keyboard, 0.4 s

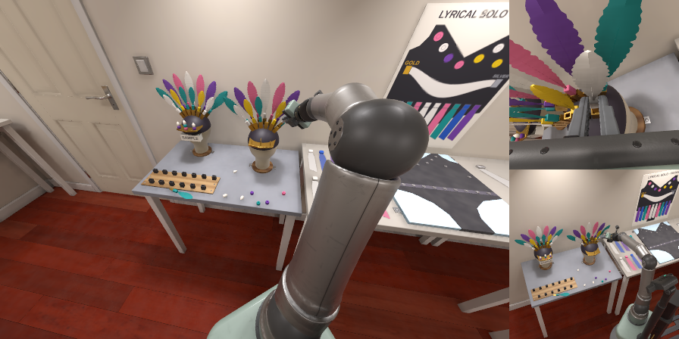R 140 310 713, -28 53 80, 78 61 -13, 12. Base. Head -27 40. Camera 612, 0 64 77, 100 0 0

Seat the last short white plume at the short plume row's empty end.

> a5 f7 i1 x12
